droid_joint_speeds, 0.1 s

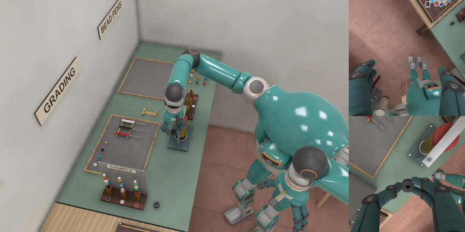R joints 89 88 -51 112 103 -99 -128, 440 -320 216, 1 0 -100, -100 8 -1, 17, tips 0 -18 145, 12 17 146, -12 17 146. L joints 143 72 -80 87 -56 115 -36, 431 218 444, 0 0 -100, 0 -100 0, 126, tips 0 75 145, 12 -74 147, -12 -74 147. Torso joints 435. Base. Camera 877 341 1222, -37 -55 -75, -84 54 2

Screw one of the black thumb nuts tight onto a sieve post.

[-0.26, 0.81, 0.23, 0.41, 0.37, 0.17, -0.50, 0.98, 0.000, 0.000, 0.000, 0.000, 0.000, 0.000, 0.000, 0.000, 0.000, 0.00, 0.00, 0.00, 0.00, 0.00, 0.00, 0.00, 0.00, 0.000, 0.000, 0.000, 0.000, 0.000, 0.000, 0.000, 0.000, 0.000, 0.000, 0.000, 0.000, 0.00]
